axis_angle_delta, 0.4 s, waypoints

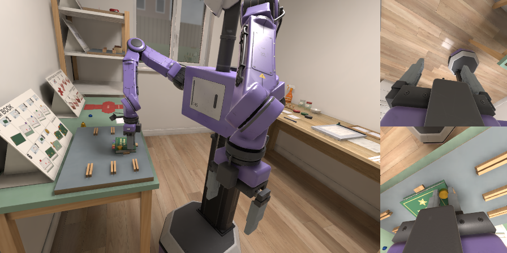R 371 -224 819, 0 -1 -100, 58 82 0, 23. L 425 418 996, 0 0 -100, 0 -100 0, 94. Base. Camera 704 587 1294, -60 -70 -38, -78 62 10

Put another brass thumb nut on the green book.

right position: 0.0 0.0 -0.2; rotation: 0.00 0.00 -1.00 58.2; gripper: 0.0
left position: 0.1 0.0 0.0; rotation: -0.36 0.90 -0.25 0.1
base: 0.0 0.0 0.0
